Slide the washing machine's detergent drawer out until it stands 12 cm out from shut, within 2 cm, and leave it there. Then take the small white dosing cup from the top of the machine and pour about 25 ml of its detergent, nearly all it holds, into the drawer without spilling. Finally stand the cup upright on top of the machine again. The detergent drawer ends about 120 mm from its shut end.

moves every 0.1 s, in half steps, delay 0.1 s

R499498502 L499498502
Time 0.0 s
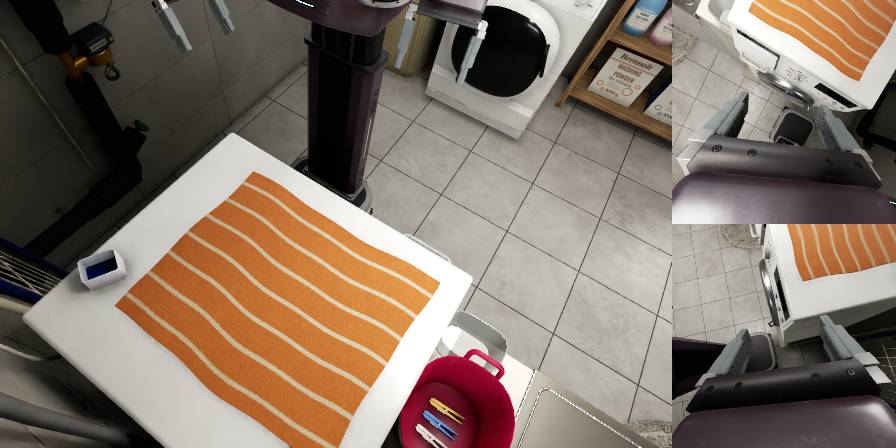C560 R448633426544576452437489423094e433524475 L547616392485590460404496526094e530511451

R499504502 L499504502
R500516500e500516500 L499514502e500516500
R500530500e502532501 L500530500e499532502
R501542503e500542500 L500542500e501544498
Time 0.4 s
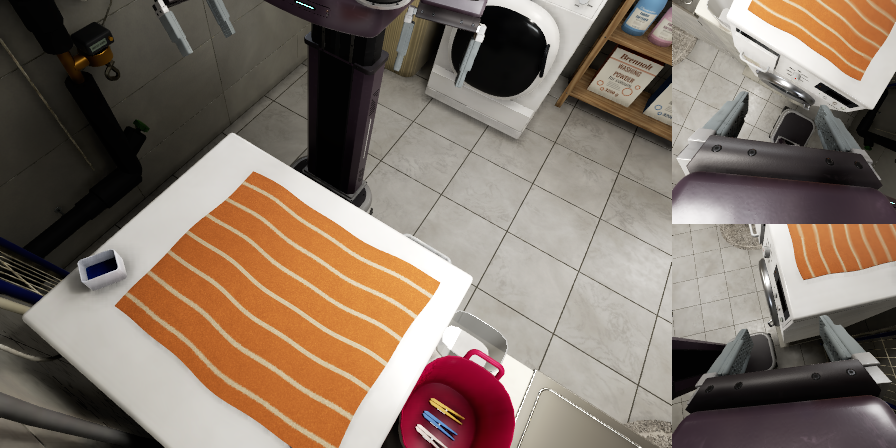C560 R448635426544576452437489424094e433525474 L547619392485590460404496526094e531512451

R499552502e495550493 L499552502e505544491
R499552502e497550494 L499552502e504546493
R499546502e500546500 L500546500e501546498
R499542502e502544501 L502542501e499544502
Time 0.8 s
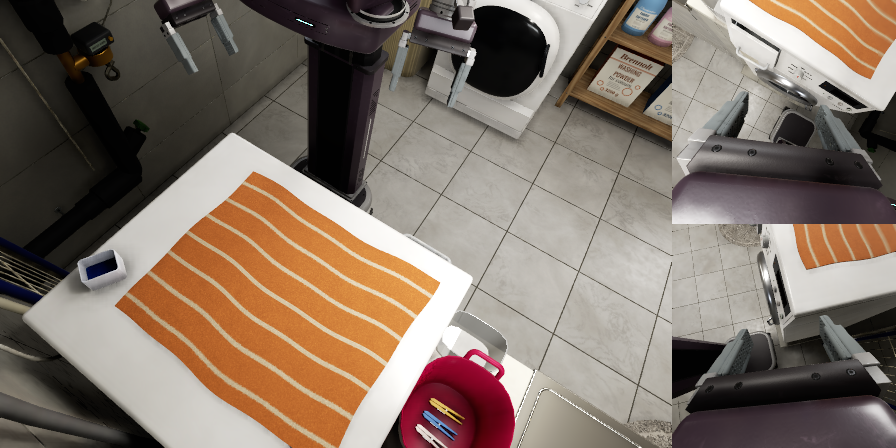C560 R448646426544576453437489423094e433535473 L547630391485590460404496526094e531522450

R500540500e502542501 L501540503e499544502
R502542501e502544501 L499542502e499544502
R501542503e502544501 L499542502e499544502
R499538502e502540504 L499538502e497542505
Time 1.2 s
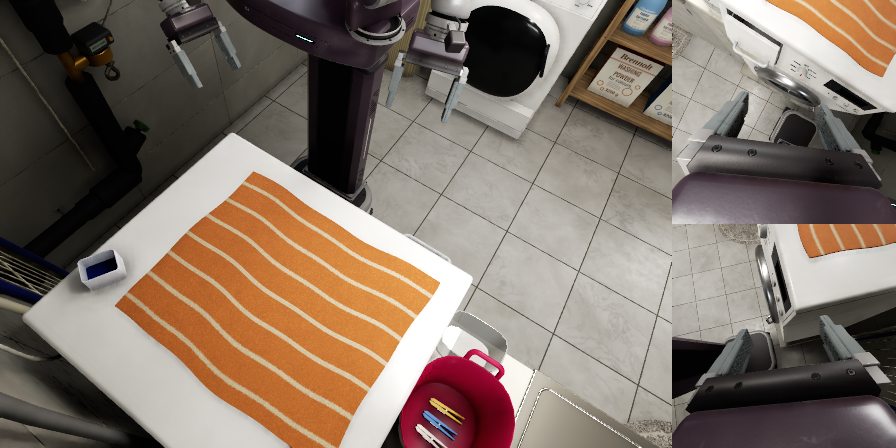C560 R448656426544576453437489423094e433545473 L547639392485590460404496526094e531531450

R499526502e504530509 L499526502e492536509
R499510502e503514506 Le495520509
hold
hold
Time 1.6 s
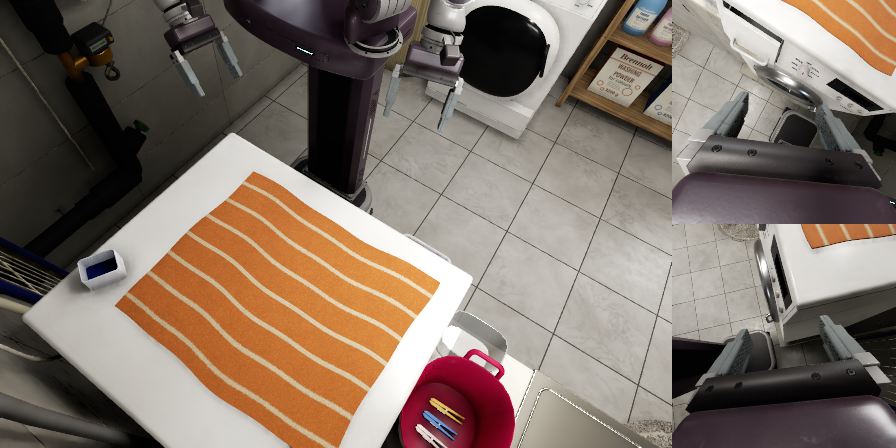C560 R448660427544576452437489424094e434551475 L547644392485590460404496526094e530539452

hold
hold
L506512494500494507497
L511524488501486514491
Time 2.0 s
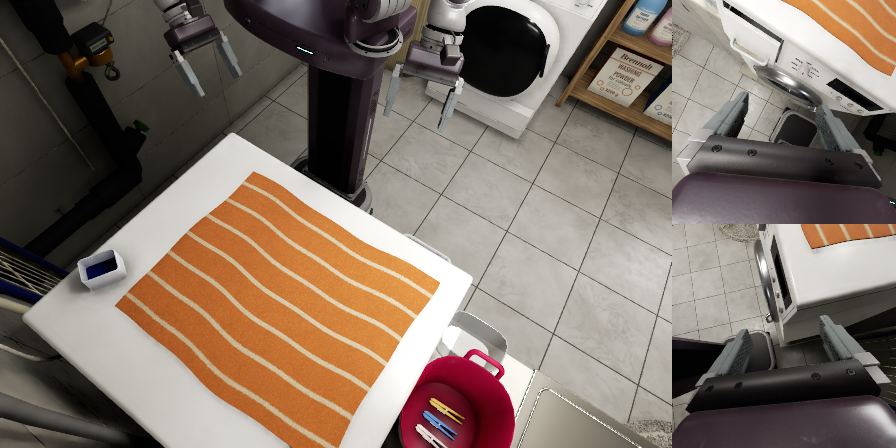C560 R448660427544576453436489424094e433551475 L547644391485590460403495526094e530539452

L517536482501480519500
L522544478501478522495
L523548476502476524500
L523546476501474526494
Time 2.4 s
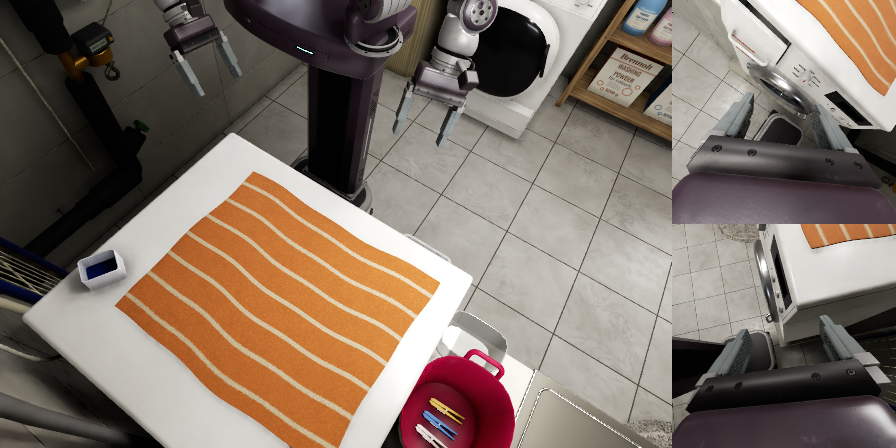C560 R448660427544576452436489424094e433551475 L550652387477588458403480512080e539542441

L523546476501472526500
L523548476501474526495
L523548476501474526500
L523548476501474526494
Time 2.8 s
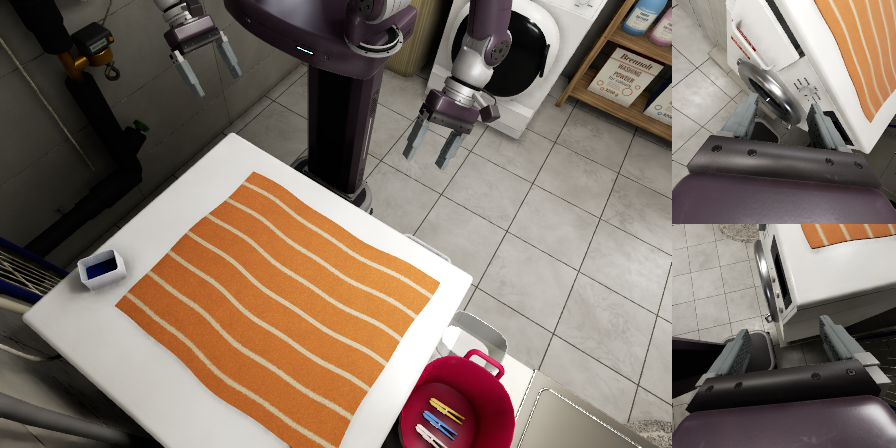C560 R448660426544576452436489424094e433551475 L555663382468583455408461493069e553550429

L523546476501474526500
L521546475501474526495
L522546473501472526500
L524546474504472525494
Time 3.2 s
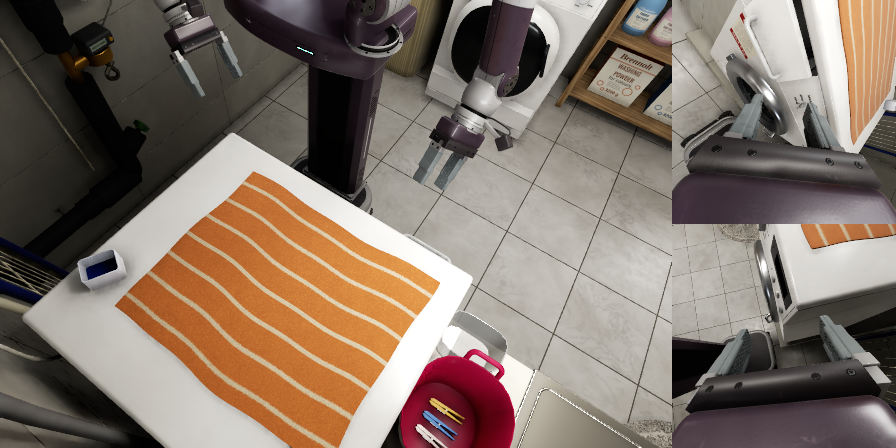C560 R448660426544576452437489424094e433551475 L560673376461577449421443476058e566562420

L523546476504474525500
L523546476501474526495
L523546476501472526500
L524544474501474526495
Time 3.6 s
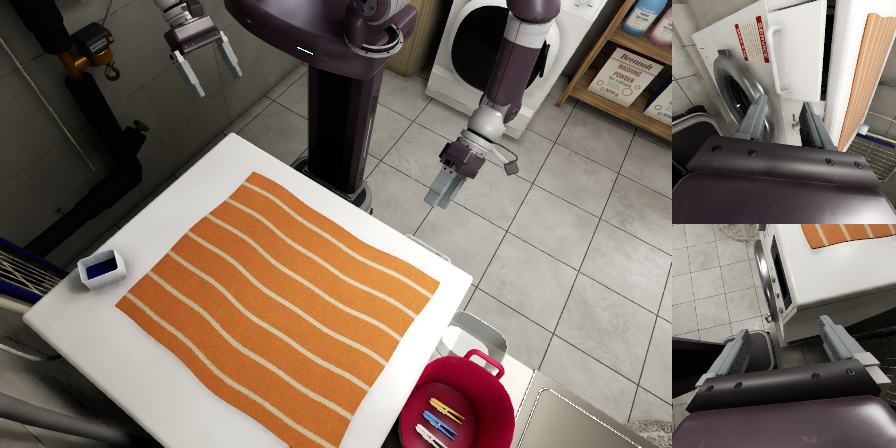C560 R448660426544576453437489424094e433551475 L565684370457570443440430460047e576575414

L520540477500476523500
L518534480501478519500
L515526486501482514500
L510520490500488512500
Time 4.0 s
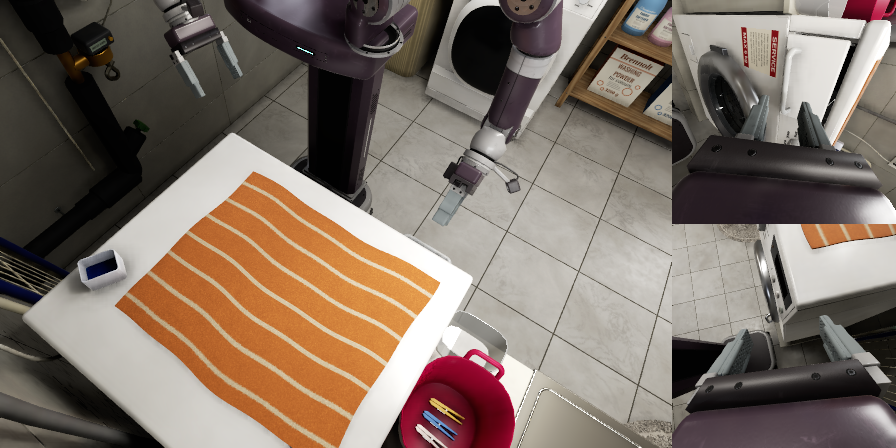C560 R448660426544576453437489424094e433551475 L570692365456563437460423451042e583588411

L506512494500494507500
L503502499501498503497
L500496500500498500497
L499496502
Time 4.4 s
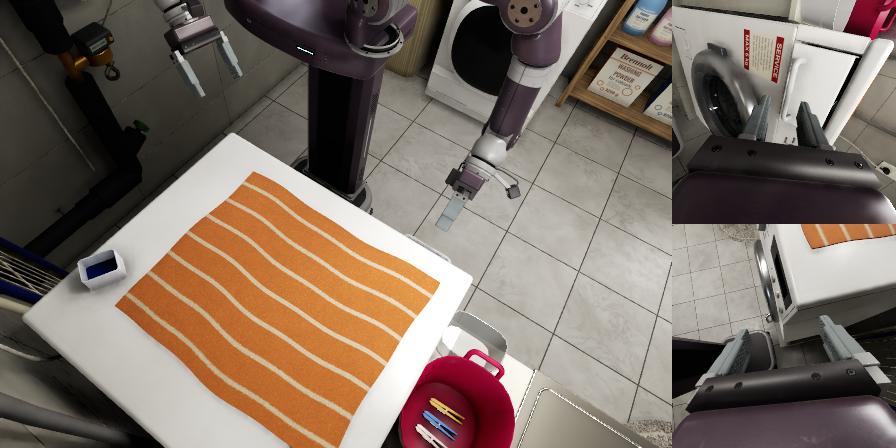C560 R448660426544576453437489424094e433551475 L571695364455561435466421449039e585592411

hold
hold
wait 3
L496496502
hold
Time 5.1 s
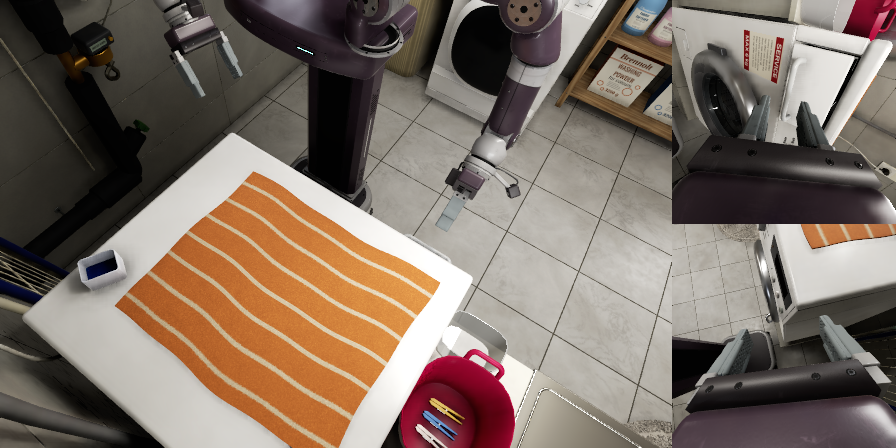C560 R448660426544576453437489424094e433551475 L571694364456562435466421449039e585592411

hold
L499498502
hold
L498500499
L488506489
L478514478500500500497
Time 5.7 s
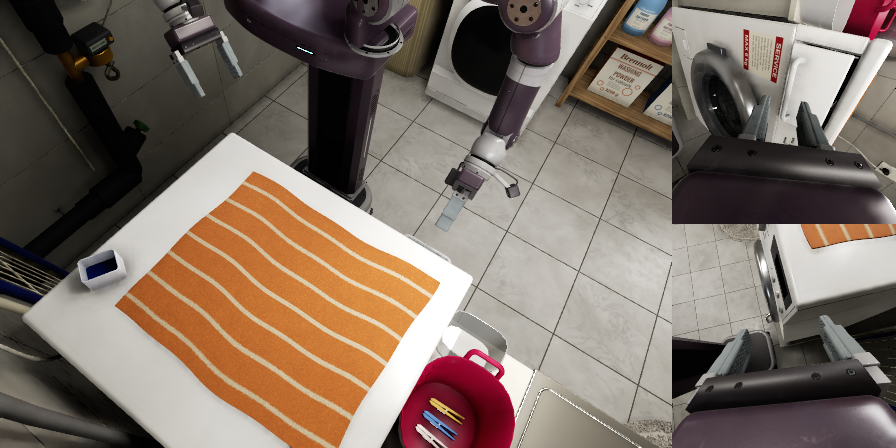C560 R448660426544576453437489424094e433551475 L571695363456561435466421449039e585592410

L473520471
L472524468
L475522472
L479520476
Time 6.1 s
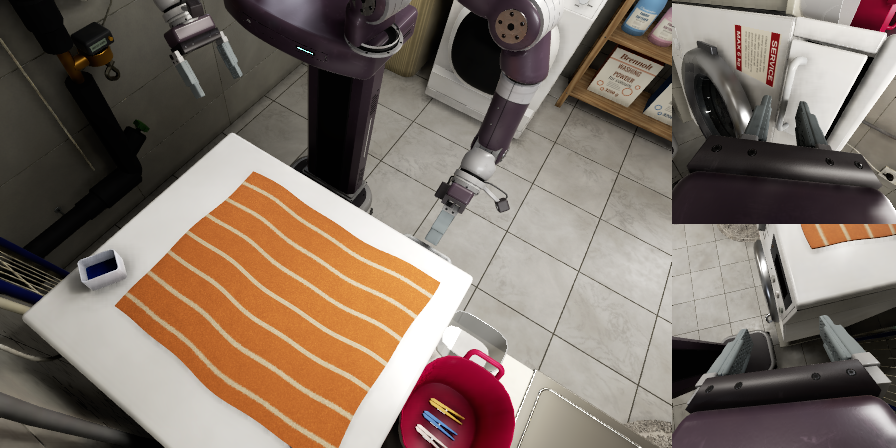C560 R448660426544576453436489424094e433551475 L565699357455562435466421449036e581596405

L487516483
L490510490
L496504495498500499497
L498500499498500499497
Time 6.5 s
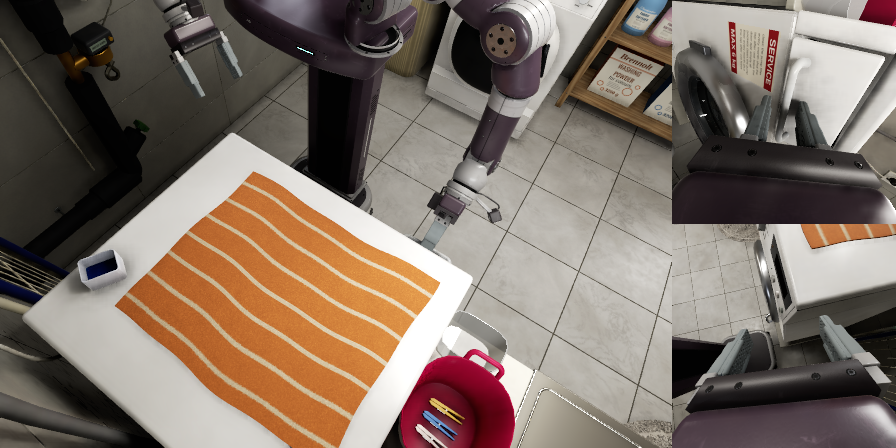C560 R448660426544576453436489424094e433551475 L562703353455561435466421449036e579600401

hold
L499496502500500500467
hold
hold
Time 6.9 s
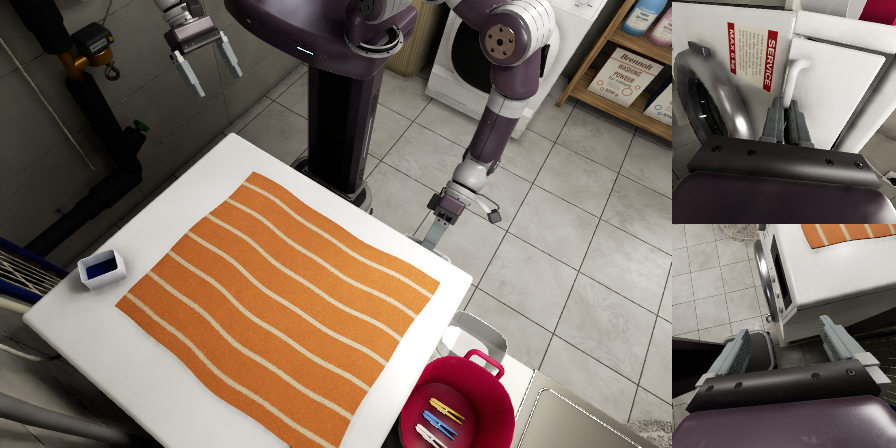C560 R448660426544576453436489424094e433551475 L562703353456561435466421449010e579600401

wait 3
L506498510
L511498520
L521498533
L526498540
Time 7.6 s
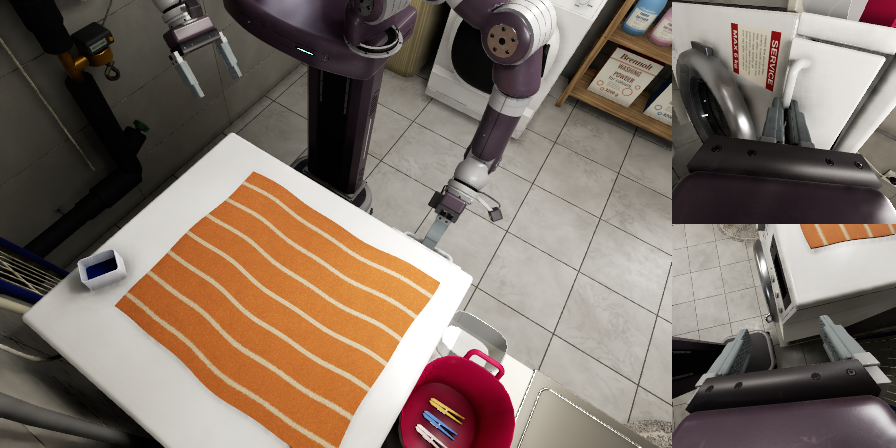C560 R448660426544576453436489423094e433551475 L564703355455561435466421449010e580600402

L530498547
L533498551
L535498552
L533498551
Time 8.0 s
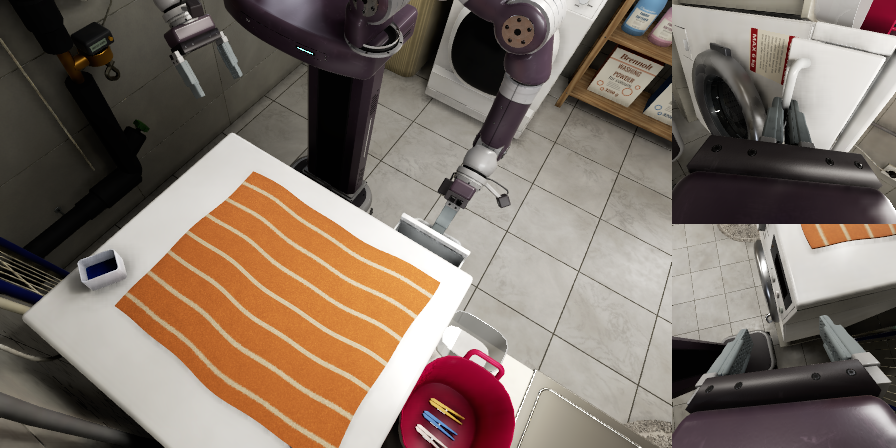C560 R448660426544576453437489423094e433551475 L570703365455561435466421449010e586600409

L531498546
L527498541
L524498535
L520498530
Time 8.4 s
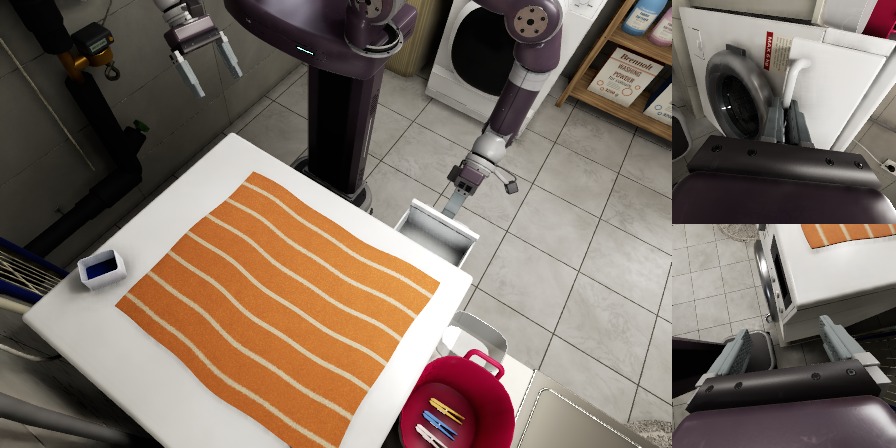C560 R448660426544576453437489423094e433551475 L576703374455561435466421449010e592600417

L515498522
L512498516
hold
L504498505
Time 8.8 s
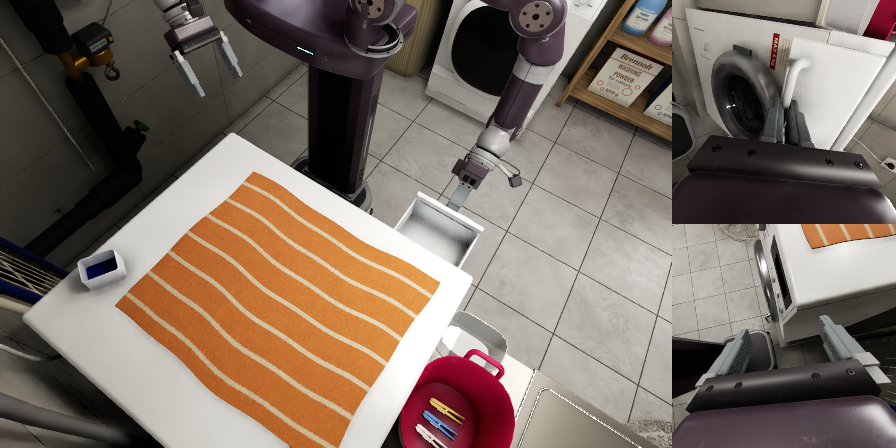C560 R448660426544576453437489423094e433551475 L579703378455561435466421449010e594600421

hold
hold
L502498501499498497526
hold
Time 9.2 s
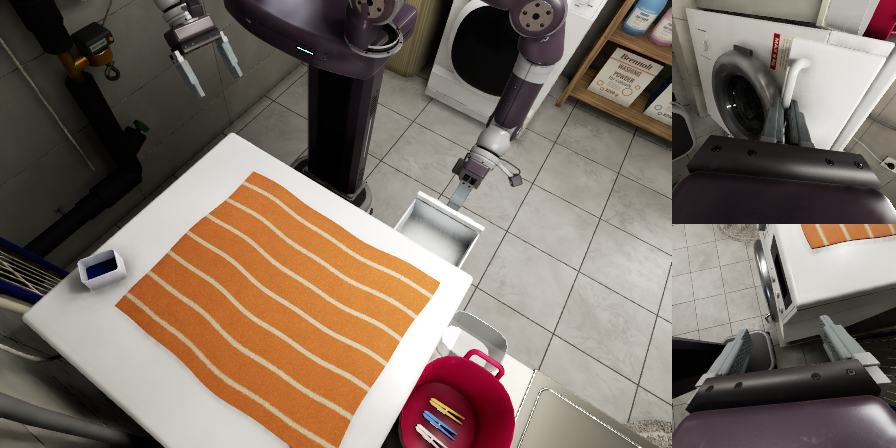C560 R448660426544576453437489424094e433551475 L579703378455561435466421449012e594600421

hold
hold
L499496502500500500503
L506486513
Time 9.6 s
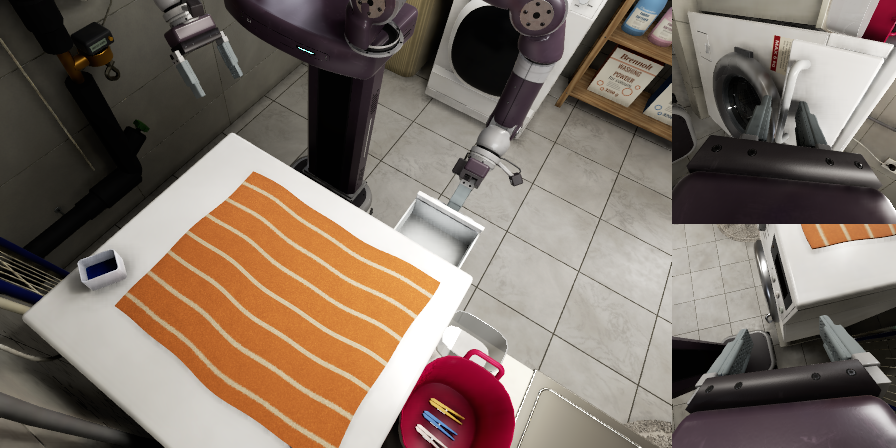C560 R448660426544576453437489423094e433551475 L579703378456561435466421449039e594600421

L515470527500500500509
L511446536498504496500
L497428533496508495508
L466420511492512493500
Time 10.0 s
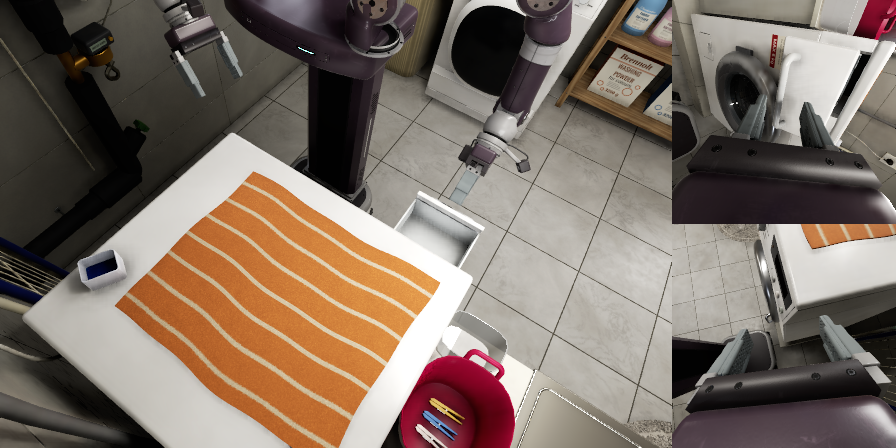C560 R448660426544576453437489424094e433551475 L582695384456561435464421451055e595594426

L437420485489518491508
L422420471488520489500
L418420469488520489508
L419420472485520489500
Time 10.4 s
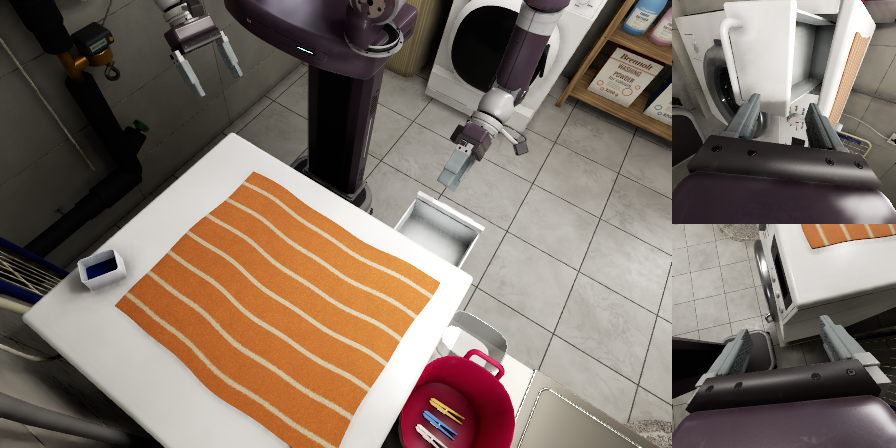C560 R448660426544576453437489424094e433551475 L569678381453560436452421461071e586578425

Re502500501 L419420472484522491508e440434480
L419420472487520490500
L421422473487520490509
L421422473487520490500
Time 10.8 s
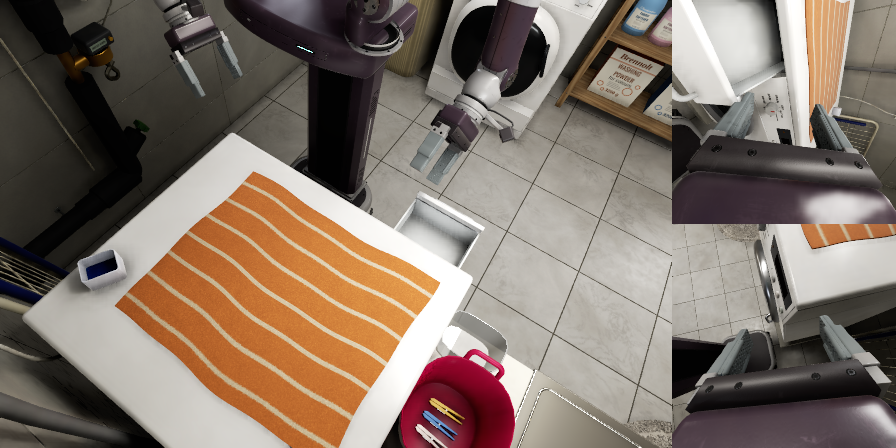C560 R448660426544576453437489424094e433551475 L551659374448559437440423478089e567559422

L419422472487520490505
L411432470485522489500
L405446469484524488500
L400470466482526487500
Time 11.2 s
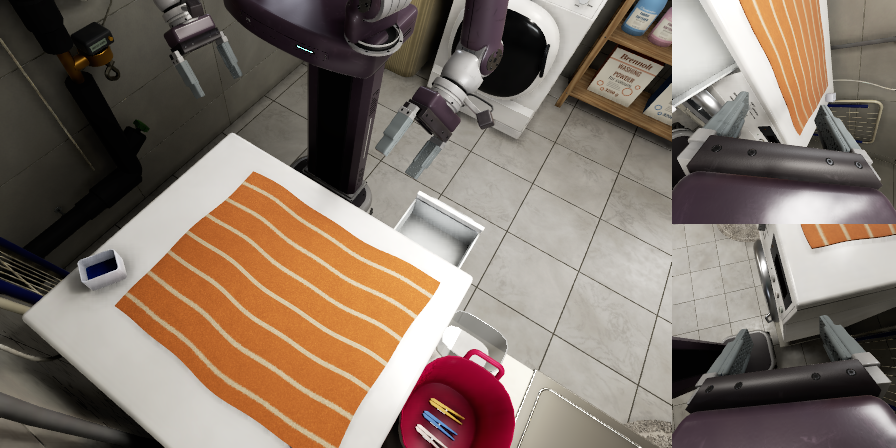C560 R448660426544576453436489424094e434551475 L535647368445558440432427493094e553551424

L396494464482526487500
L392506463483526486500
L392508463483526486500
L391508465481528485500
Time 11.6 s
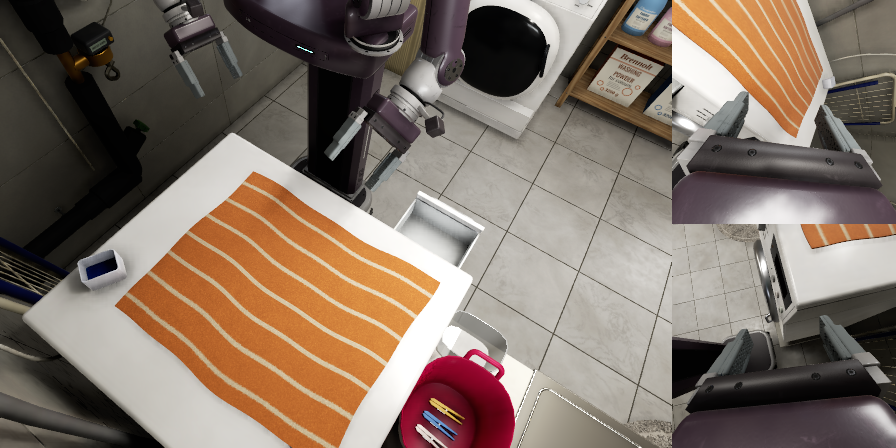C560 R448660426544576453436489424094e434551475 L513646360440557444425435515094e541550420

L393508466481528485500
L395508465482526487500
L393510466482526487500
L393510466483526486500
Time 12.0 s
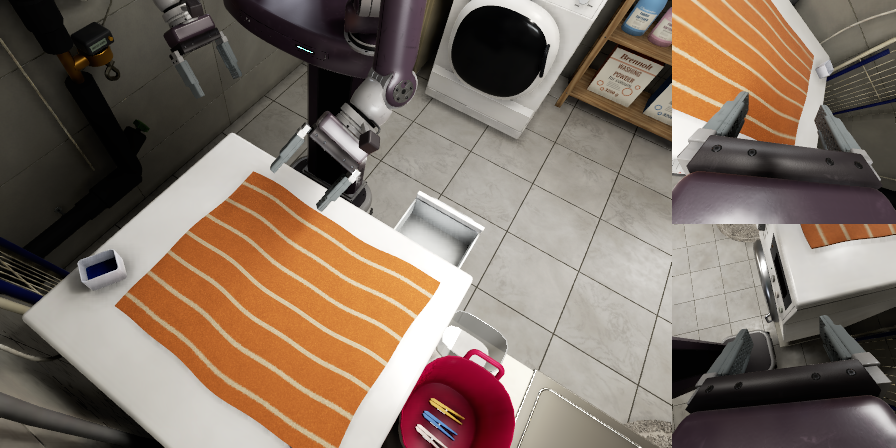C560 R448660426544576452436489424094e434551475 L491649352436557449424447537094e530554414

L394508464481526485500
L395508465481526485500
L394510467483526486500
L393510466483526486500
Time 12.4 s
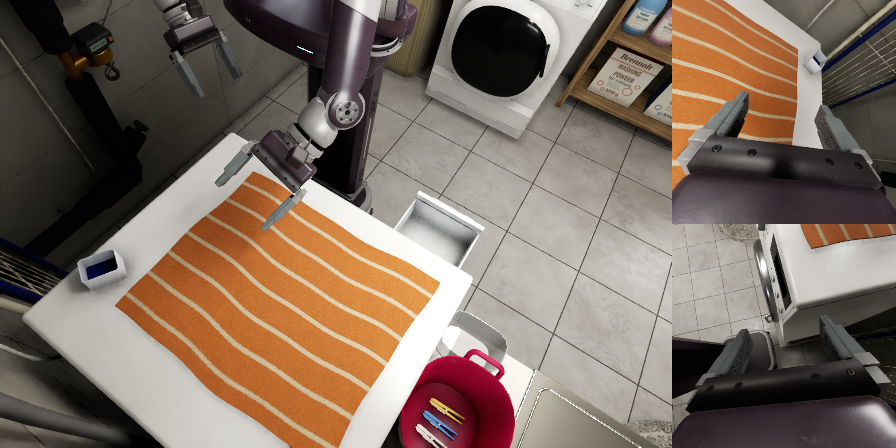C560 R448660426544576453436489424094e434551475 L468651344433558454428462558094e519559408

L394510467481526485500
L394510467481526485500
L395508465483526486500
L395508465483526486500
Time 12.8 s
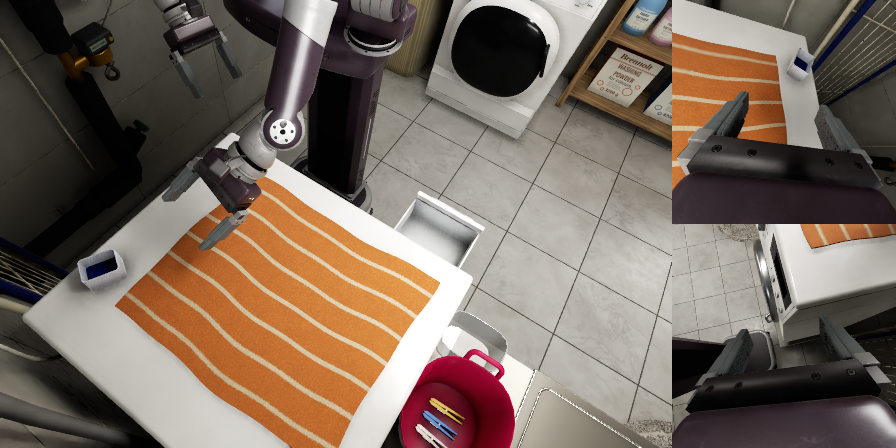C560 R448660426544576452436489424094e434551475 L446654336432561460437478574094e507566402

L399508467483524486500
L407508472484522488500
L420506475485520489500
L438504480489516491500
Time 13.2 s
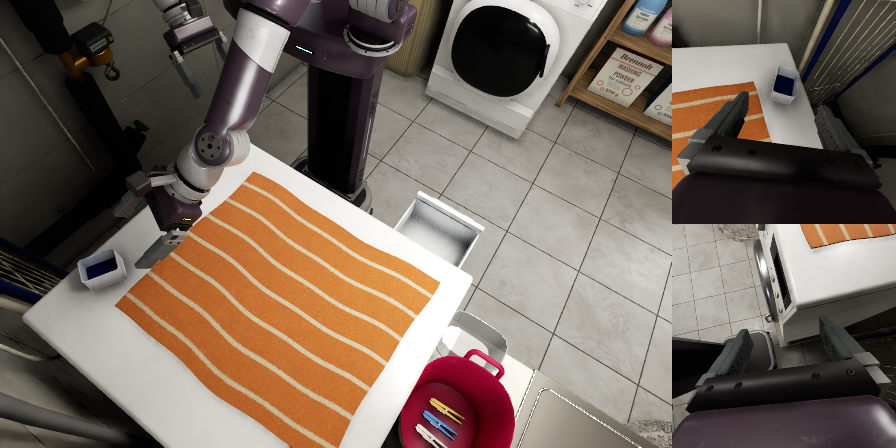C560 R448660426544576452436489424094e434551475 L426656328431564465449493586094e495575396

L452502487491512495500
L473500494
hold
hold
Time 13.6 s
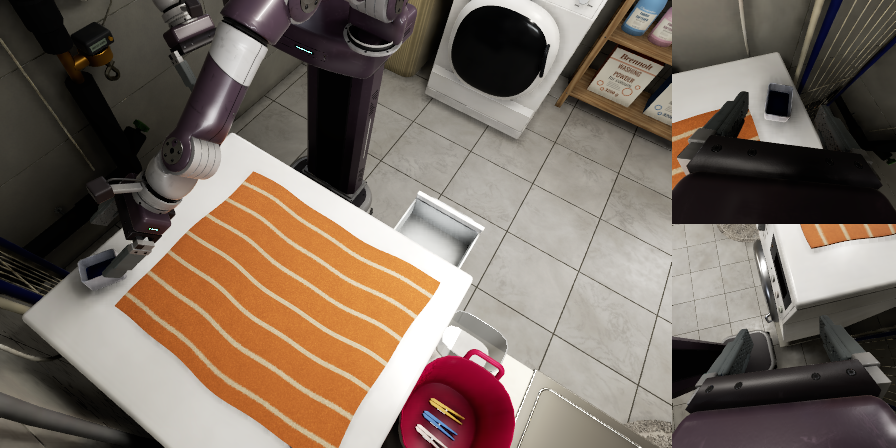C560 R448660426544576453436489424094e434551475 L417657325431565466456499590094e489582393

L501498503498500499500
hold
hold
hold
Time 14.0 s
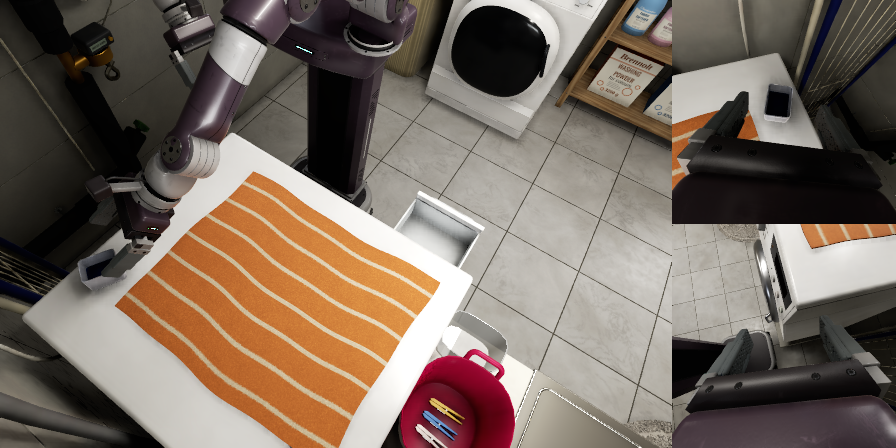C560 R448660426544576453436489424094e434551475 L417657325432565466456500590094e489582394

hold
L503498502
hold
L502498504
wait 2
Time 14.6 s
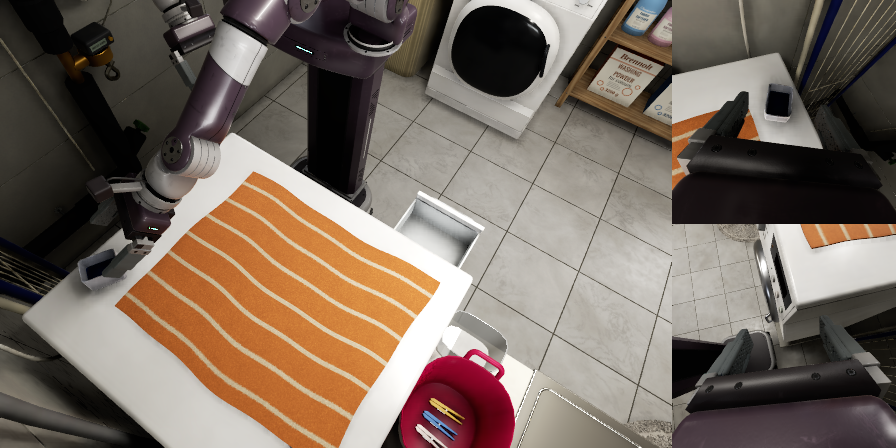C560 R448660426544576453437489424094e434551475 L417657325432565466456500590094e489582394

hold
L496512495500498500496
L488530489
L481540485500498500496
L478540485499498502500
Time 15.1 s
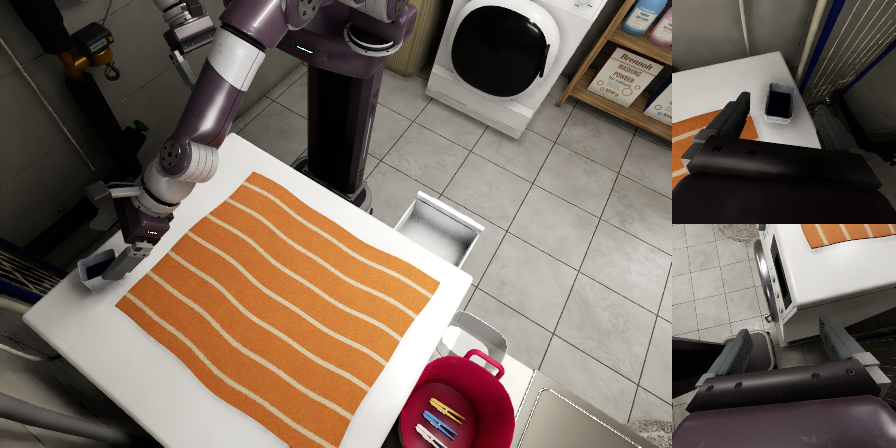C560 R448660427544576452436489424094e434551475 L416660324432565465455500589090e488585392

L479536488499498502496
L482530492
L485522494500500500496
L490516497
